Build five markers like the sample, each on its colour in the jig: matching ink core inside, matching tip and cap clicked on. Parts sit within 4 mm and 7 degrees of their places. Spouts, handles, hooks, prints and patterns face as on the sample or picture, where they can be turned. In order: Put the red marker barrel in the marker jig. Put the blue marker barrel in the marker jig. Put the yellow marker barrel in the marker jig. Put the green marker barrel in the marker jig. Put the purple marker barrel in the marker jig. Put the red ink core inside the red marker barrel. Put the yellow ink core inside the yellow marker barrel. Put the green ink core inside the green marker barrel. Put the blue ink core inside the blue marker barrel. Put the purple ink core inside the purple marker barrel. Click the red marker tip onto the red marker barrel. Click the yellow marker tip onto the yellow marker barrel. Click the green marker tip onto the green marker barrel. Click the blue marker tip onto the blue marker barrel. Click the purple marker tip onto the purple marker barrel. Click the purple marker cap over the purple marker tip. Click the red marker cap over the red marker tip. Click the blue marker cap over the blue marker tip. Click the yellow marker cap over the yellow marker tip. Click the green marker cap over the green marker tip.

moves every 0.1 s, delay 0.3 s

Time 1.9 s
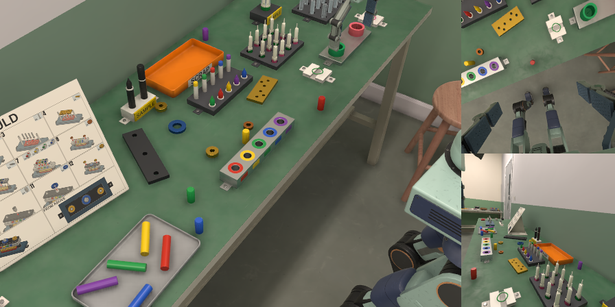C545 R580702551500600500568500573138e620595483

hold
B500501500
B501503500
B502506500
B503509500
B504512500
B505515500
B506517500
B507520500
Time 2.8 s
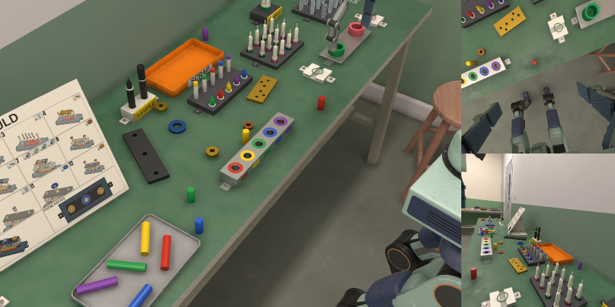C545 R577702550500600500568500573138e617595482

B508523499
B509525499
B510527500
B511530500
B511532500
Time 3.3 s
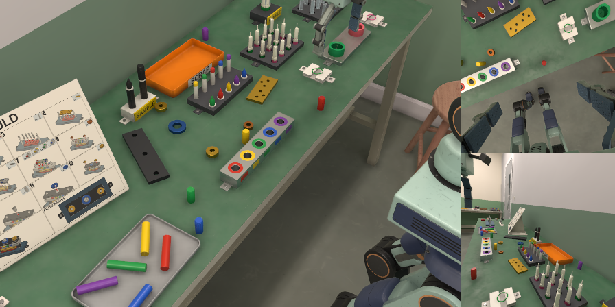C545 R568702545500600500568500573138e608595477

B511533500
B512534499
B513536499
B513537500
B513538500
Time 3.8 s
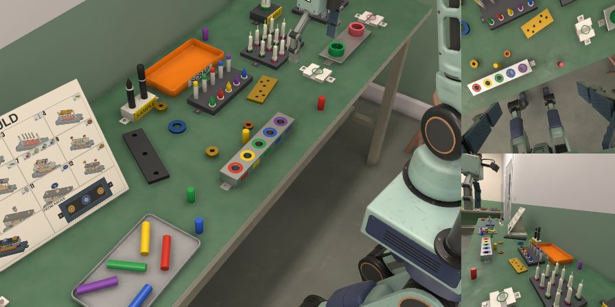C545 R553702537500600500568500573138e593595469

B513539499
B513539499
B514539500
B514540500
B514539500
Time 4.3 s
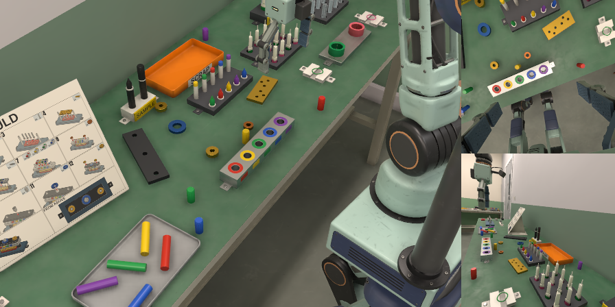C545 R534702527500600500569500573138e574595458

B513538499
B513538499
B513538500
B513537500
B512535500
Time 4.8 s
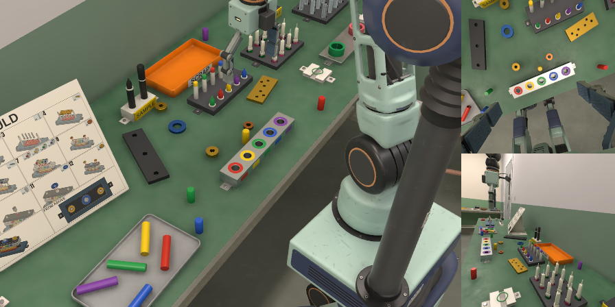C545 R514702517500600500569500573138e554595448

B512533499
B511531499
B510529500
B509527500
B509526500
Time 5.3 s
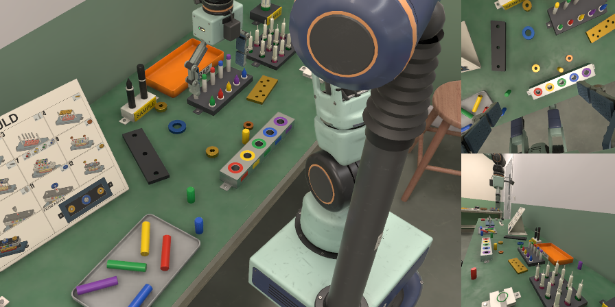C545 R497702508500600500569500573138e535595438

B508523500
B507520500
B507518499
B506516499
B504513500
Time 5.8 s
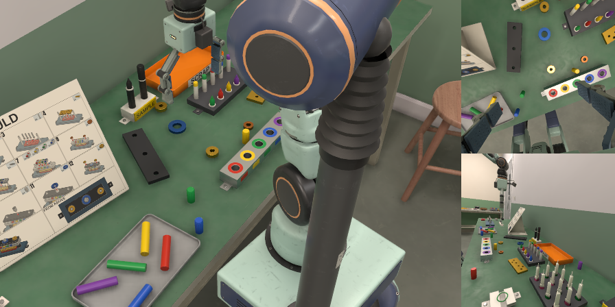C545 R483702501500600500569500572138e522595431

B503509500
B502506500
B501503500
hold
hold
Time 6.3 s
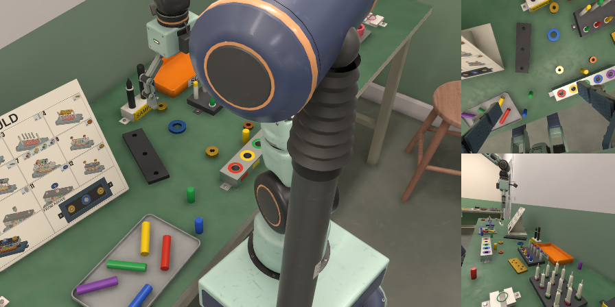C545 R475702496500600500569500572138e514595427

hold
hold
R499504495499502499460
R499509488497504499460
R498516478494507498460
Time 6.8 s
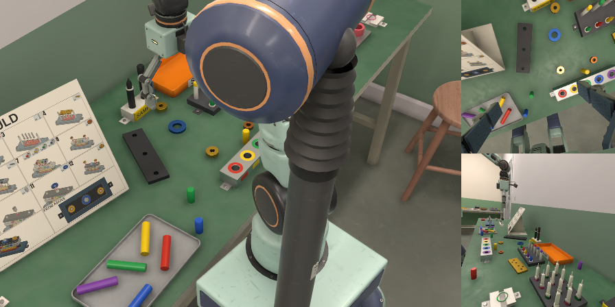C545 R474702496500600500569500572138e513595427

R497522468492511497460
R495527460491514496460
R494527457490514495460
R494526454489515495460
R495525453489515496461
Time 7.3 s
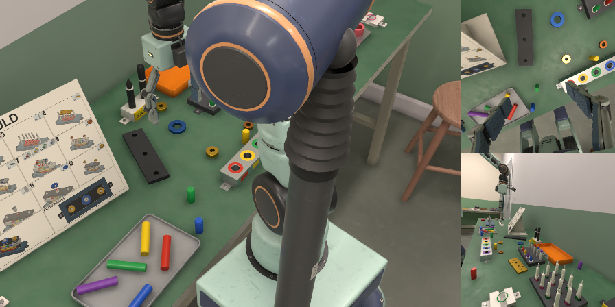C545 R474707489503600494575502566106e512595428

R495525453489515496500
R495526454489515496500
R494529456489515496500
R495530459489515496500
R495533463490515496500
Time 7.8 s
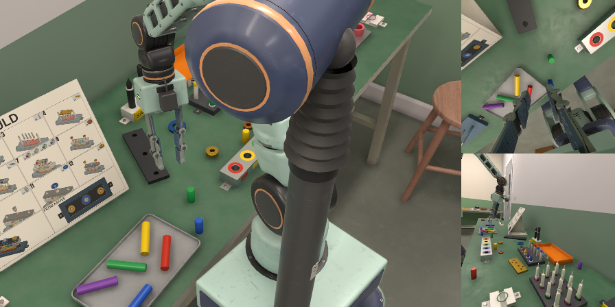C545 R471723462507596472592505540031e506597430

R496535468490514496500
R497531478492511497500
R499524488495508498500
R499514495497505500500
R499507498
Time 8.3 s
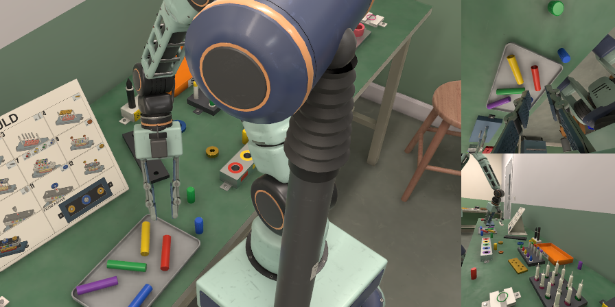C545 R468740440504588452599501512031e497605440

hold
R500500500500500500500
hold
hold
R501504501500501500500
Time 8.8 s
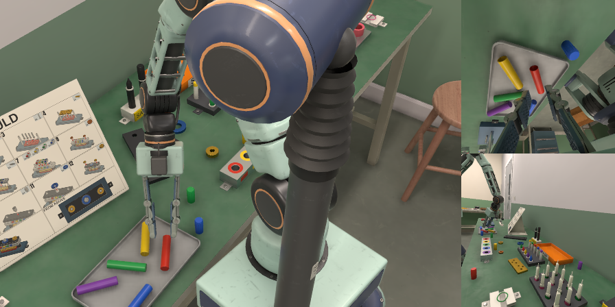C545 R468748437502585447600500504031e494610446

R502509501
R502514501500502500500
R501516501
R500517501
R500518500
R500513500
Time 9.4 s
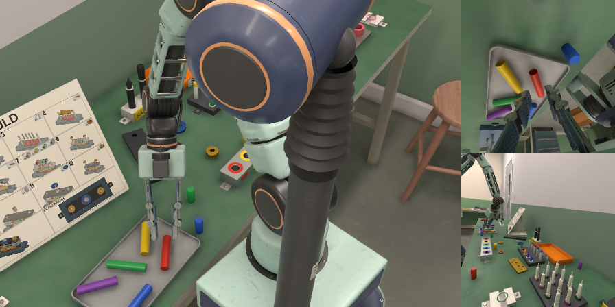C545 R468751437501585447600500502031e493612448

R500506500
R500502500
R500501500
hold
R500500500500500500477
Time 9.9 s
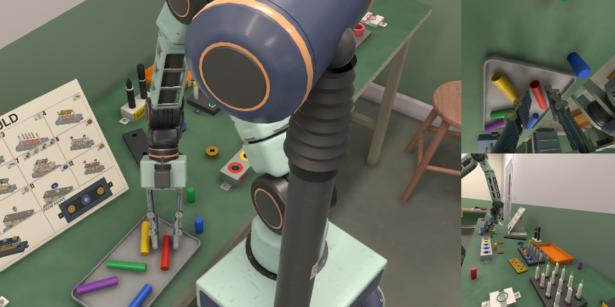C545 R469758437501585447600500501031e490617453

hold
hold
hold
hold
hold
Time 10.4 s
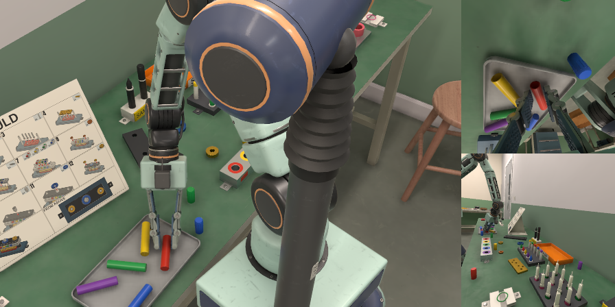C545 R468759437501585447600500501019e490617453

hold
hold
hold
hold
R501495500
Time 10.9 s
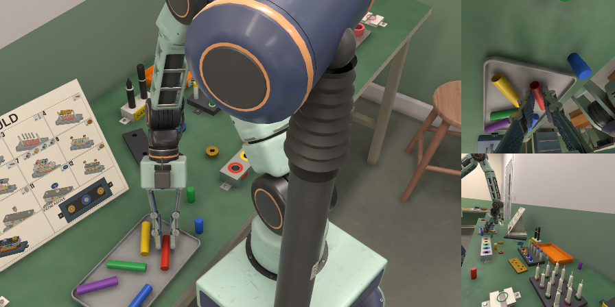C545 R468759437501585447600500501017e490617453

R501489500501501499500
R501487500503502499500
R501487501505502498500
R503482505509504496500
R506477509512506494500
R510476514514507494500
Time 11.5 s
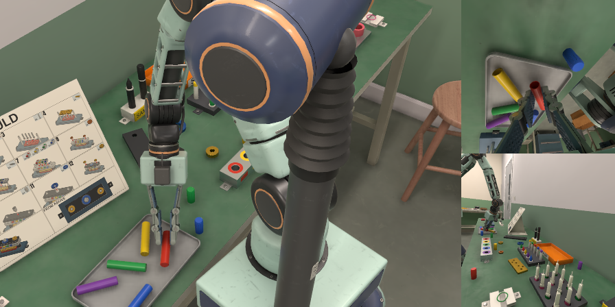C545 R469755437500586449600499500017e492614450

R514479519515507494500
R516482522516508493500
R517485523516508493500
R518486524516507493500
R518488525516507493500
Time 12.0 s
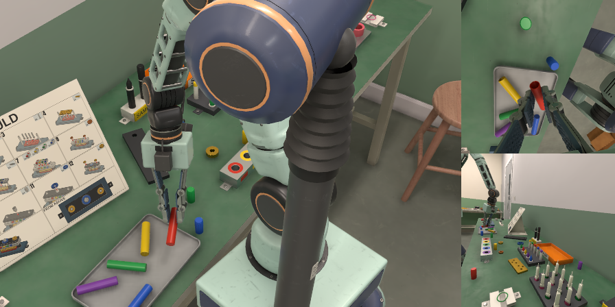C545 R474743445504596472599492486017e498601432

R518489525517508493500
R519490525516508493500
R519492526516508493500
R519493526516508493500
R519493526517508492500
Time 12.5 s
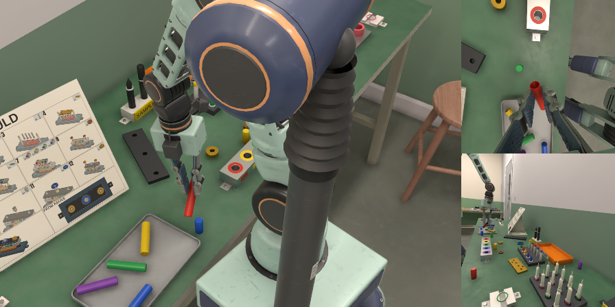C545 R483736458513599501594488468017e503595418

R520494526517507492500
R521496527517507493500
R521498527516508493500
R521499527516508493500
R520501527517508493500
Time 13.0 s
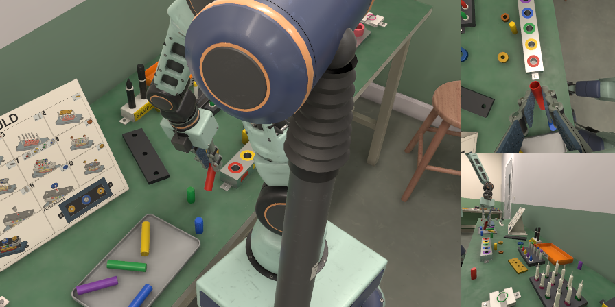C545 R494732472527592527587489451017e502594413

R519505525517507493500
R517509522516507493500e443533491
R513511516513506494500e448535491
R508511510509504496500e458533490
R503508504505502498500e473523492
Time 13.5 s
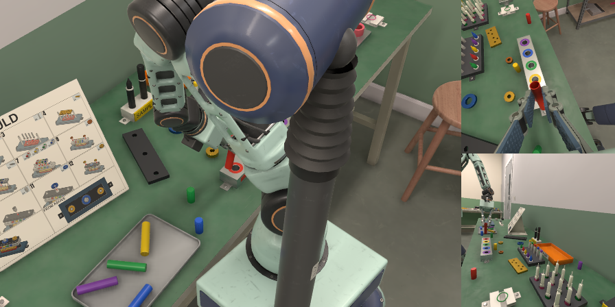C545 R504733486542577547577496437017e484602409

R501505501503501499500e487512496
Re496504499
hold
hold
R499504500499500500500
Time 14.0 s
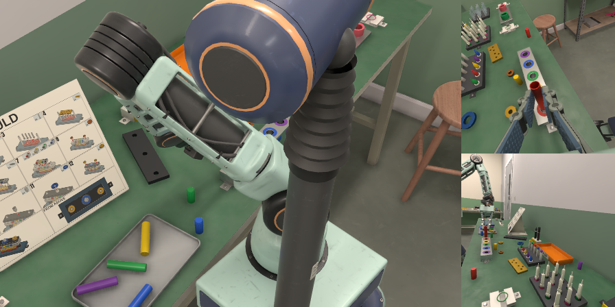C545 R507737490549568554573501432017e465615405

R498507500
R498507500499500500500
R500505500
R500504500
hold
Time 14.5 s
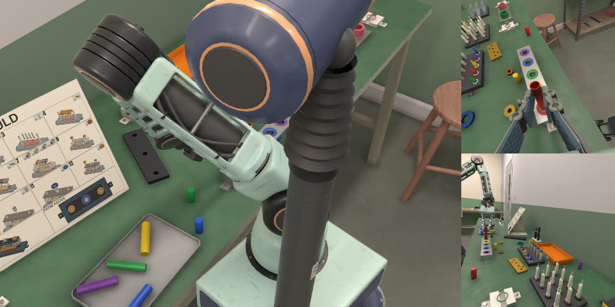C545 R507739490549569553573500432017e464617406

R501501500
R502501501
R500502499503500497500
R497503497506500494500
R495506495508500492500
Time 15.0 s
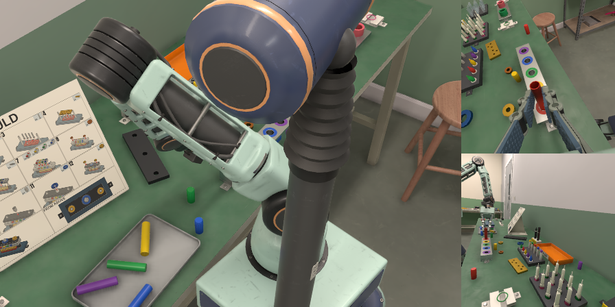C545 R507740490549569553573500432017e462618406

R495509495508500492500e473538475
R496511496506500494500e477536477
R498512497504500497500
R500511499
R500508499e495512497
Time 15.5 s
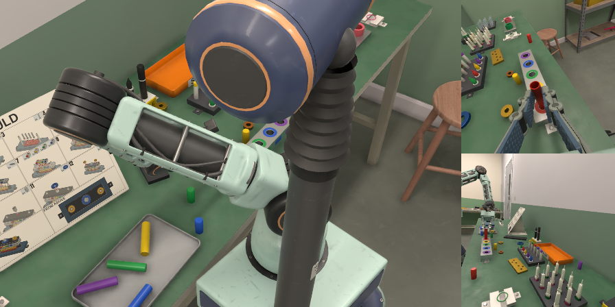C545 R505744488556556561573500432017e452631397

R500504500e497506498
R500501500500500499500
hold
hold
R500500500500500500513
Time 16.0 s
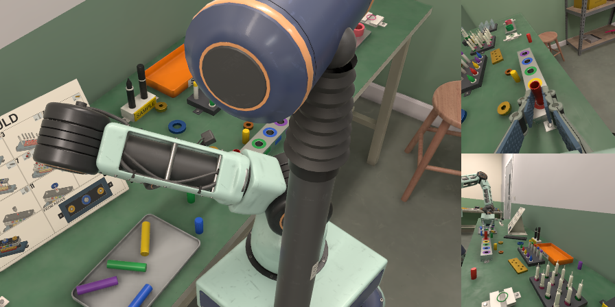C545 R505748488557554562573501432017e447642392

hold
hold
hold
R500499500
R497496497
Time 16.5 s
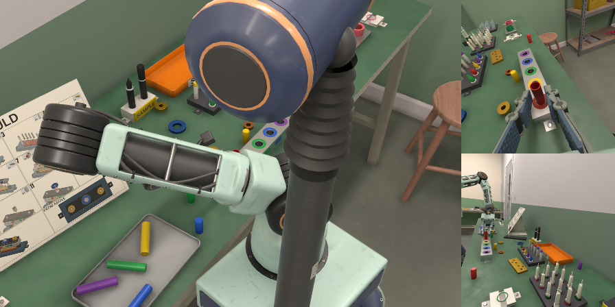C545 R504748488557553562573500432031e447642392

R493491492
R487484485499499501500
R482479478497499502500
R477482469496498503500
R473490461495497503500
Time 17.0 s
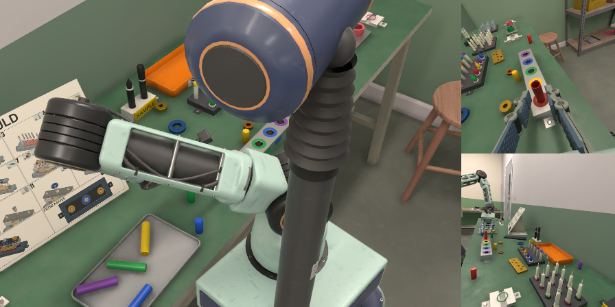C545 R502745486557553562574500432030e448639391

R472497455495497503500
R472501454495498503500e524478489
R472504453495498504500e521482491
R473505454494497504500
R473505453494497504500
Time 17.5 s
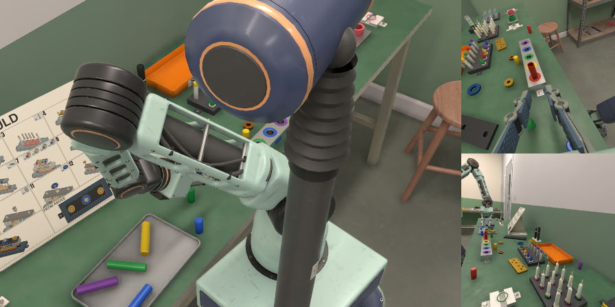C545 R489739465551562560577499436030e463619383

R472506453494498504500
R472506453494498504500
R472506453494497504500
R472506453494497504500
R472506452494497504500
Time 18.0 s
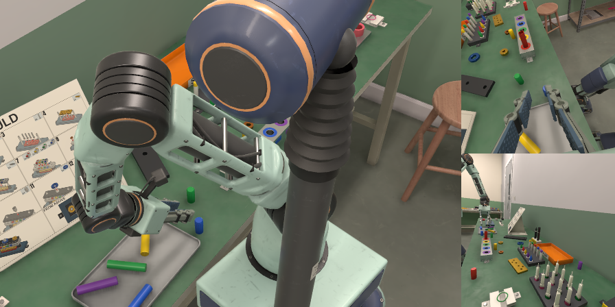C545 R476741443543570557580499440030e473612377

R473506453494497504500
R473506454494497504500
R474508456495498504500
R476510458495498504500
R482513469495498503500
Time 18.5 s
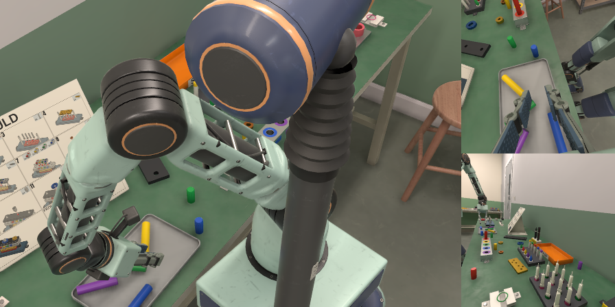C545 R460744414533579551584499446030e477611372

R489514481496498502500
R494511491
R498506497499500501500
R500503500
hold
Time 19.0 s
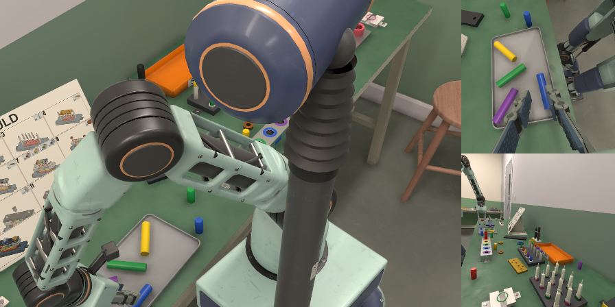C545 R450750397527584546586499449030e475614367

hold
hold
R502503498
R504507497
R504510497
R502510499
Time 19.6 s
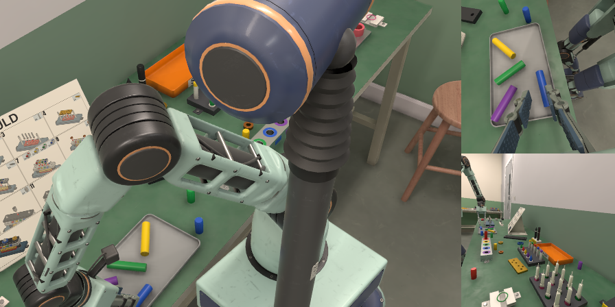C545 R450751397527585545586500449030e475615366

R498507502
R494504503
R494505503
R497507502e494505502
R499506500e496504501
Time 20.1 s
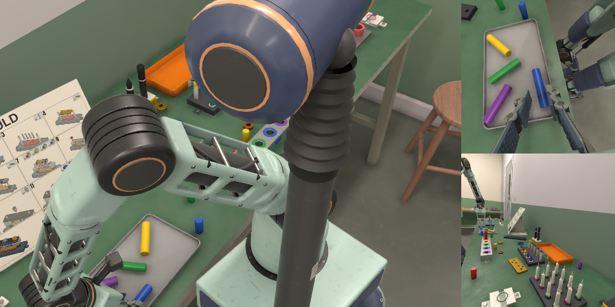C545 R451755396527585546586500449030e473618364

R500504500e498502499
R500502500e499501499
R500501500e499500500
hold
R500500500500499500478
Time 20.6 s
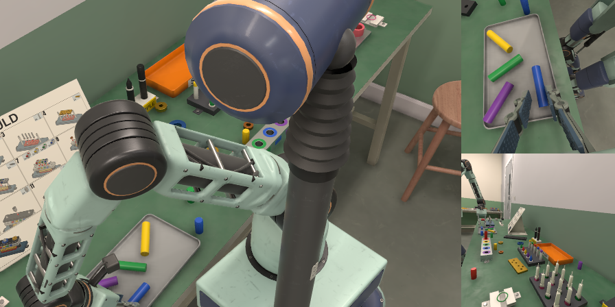C545 R449758397527585545586500449030e470620365

hold
hold
hold
hold
hold
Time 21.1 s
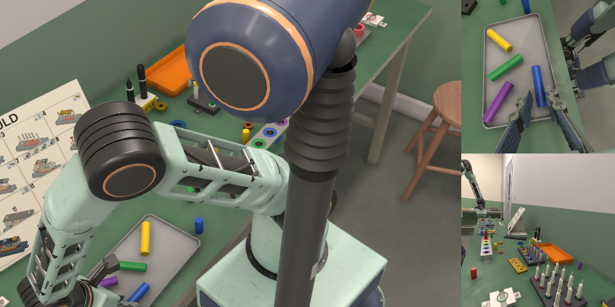C545 R449758397527585546587500450020e470620364

hold
hold
R500494500
R500486501
R503477504496497498500
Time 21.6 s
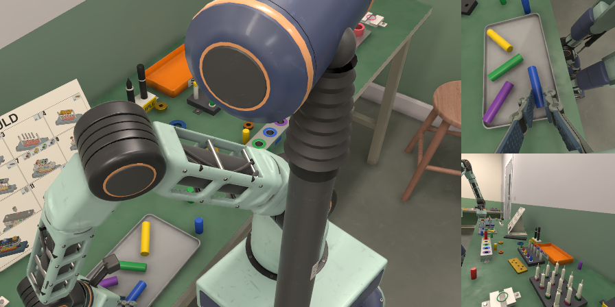C545 R449758397527585546587500450017e470620364

R506471509491494496500
R512469520488492495500
R517470529487491494500
R521475536487490494500
R524480539487489494500
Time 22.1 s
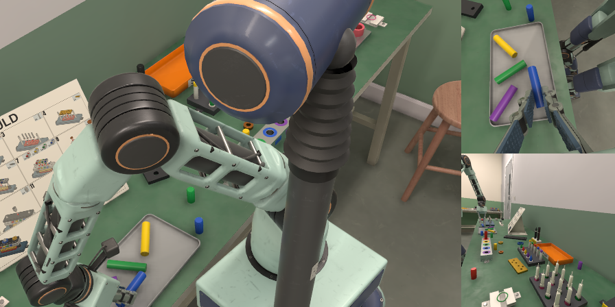C545 R450749399527587541589495454017e475612371

R526484541487489494500
R526486543487489494500
R526488544486488494500
R527489543487488494500
R528489543487487494500
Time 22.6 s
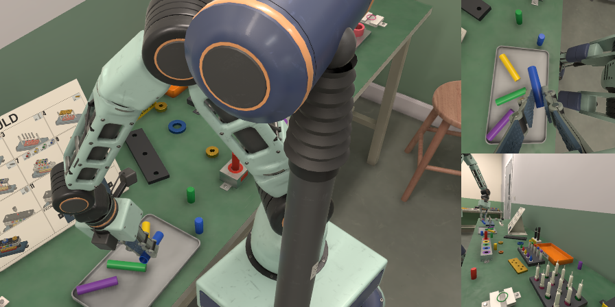C545 R462737418530592524594476476017e489598394

R528489543487487495500
R529488543487487495500
R529487543487487495500
R530486542487487495500
R530486541488487496500
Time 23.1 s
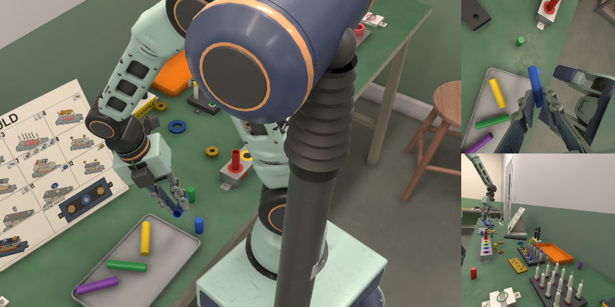C545 R477730442536593506593464505017e497595409

R531487541488487496500
R532489542487487496500
R531494544486487496500
R531498545486487497500
R530503545487487497500
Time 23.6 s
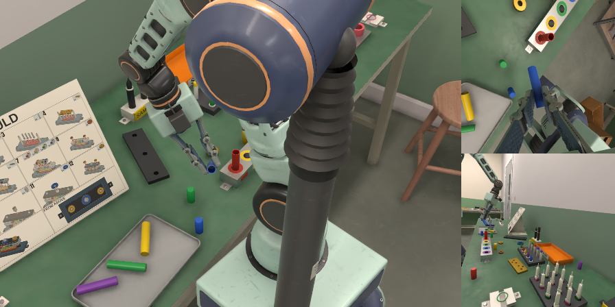C545 R491723462542590494587462533017e498597420

R529506545487487497500
R527509545487487498500
R526511546486487498500
R526514545486488498500
R526516545486488498500
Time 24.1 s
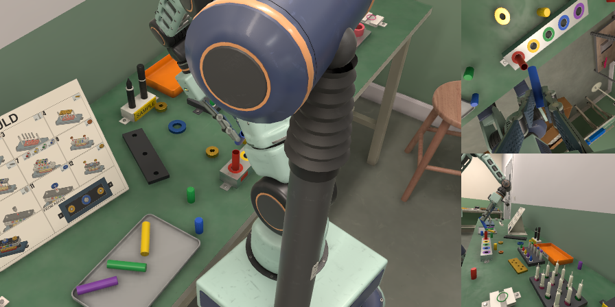C545 R510722489552583480572471563017e494606440

R525518544486488498500
R522519540487490498500
R517518531490492499500
R511516520493494499500
R505510510496496499500
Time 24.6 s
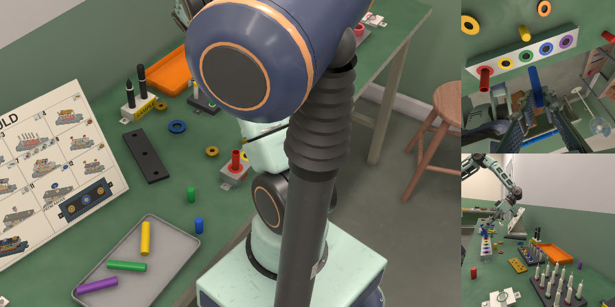C545 R524730514560574470555489583017e493627465

R501506504
R500502501500499500500
R500501500
hold
hold
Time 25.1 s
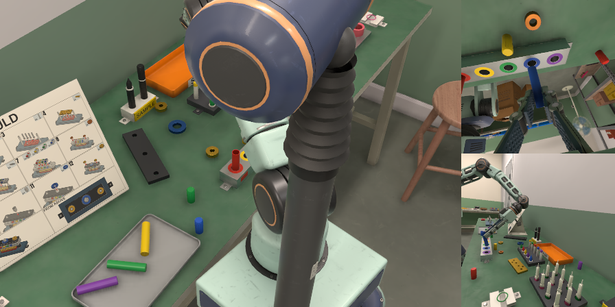C545 R529736524565568466547499588017e495641475

R501503500
R502506500
R501508500
R500507500
R500504500
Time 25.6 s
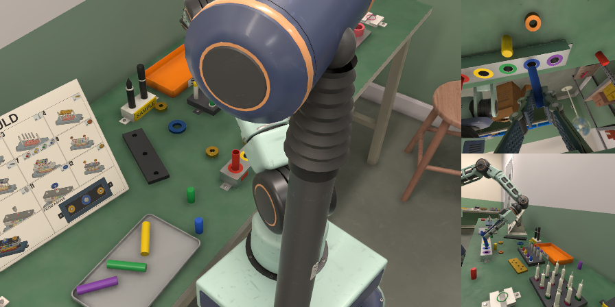C545 R529738524565568466547499588017e495642475

R500502500
R501501500
R502501499
R500502500498500497500
R496504502496500493500
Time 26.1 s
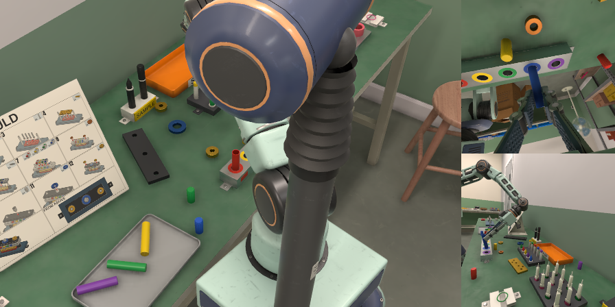C545 R530740524565568466547499588017e495643476

R494507503495500490500
R494508503495499490500
R496510503496499492500
R497512502497500495500
R499511500
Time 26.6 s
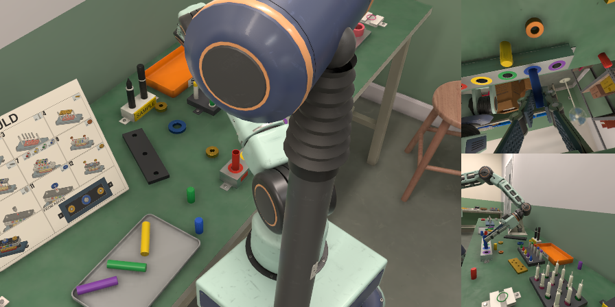C545 R528742525570561463547499588017e492652478

R500508500500500499500
R500505500
R500502500
hold
hold
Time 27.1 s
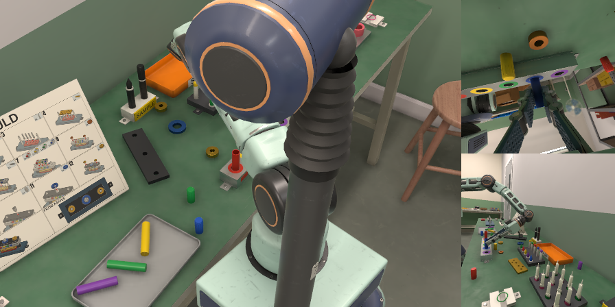C545 R527748526576553461546499589017e490664480

R500501500500500501513
hold
hold
hold
R498497501
R494493503
